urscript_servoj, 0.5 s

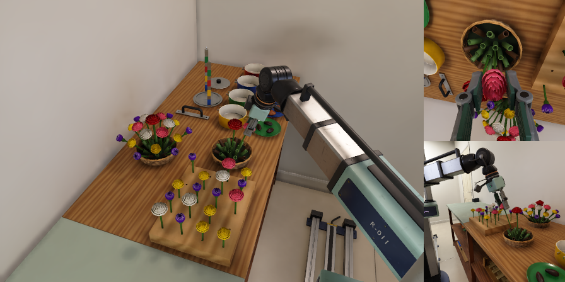R joints -41 99 94 94 6 -80 -54, 570 488 146, 17 29 -94, -98 -7 -20, 28. Torso joints 653. Camera -258 335 773, 73 25 -64, 33 -94 1
servoj([-0.7217, 1.7237, 0.094, 0.094, 0.1021, -1.3963, -0.9512])
rq_move(179)
set_torso([0.653])

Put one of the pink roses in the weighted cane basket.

servoj([-0.7275, 1.6639, 0.097, 0.097, 0.1013, -1.3364, -0.9511])
rq_move(182)
